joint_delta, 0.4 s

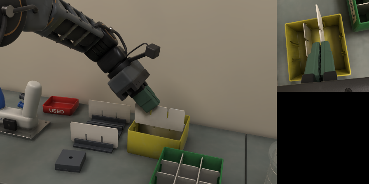R joints -17 26 92 -50 67 -73, 571 17 122, 26 -66 -70, -93 -38 1, 1. Torso joints 351. Base. Camera 27 -390 467, 70 57 -42, 65 -76 4

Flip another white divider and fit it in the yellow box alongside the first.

R500516514490481525499 B500500500
